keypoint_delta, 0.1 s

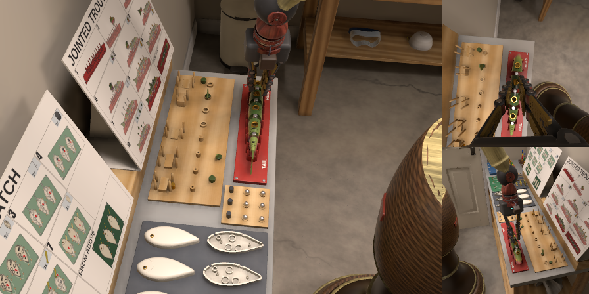R 107 737 837, -2 96 27, 100 1 4, 17. Base. Camera 852, 2 76 65, 100 -2 0

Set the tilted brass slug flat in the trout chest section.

R503503498496499500496499507 B500500500
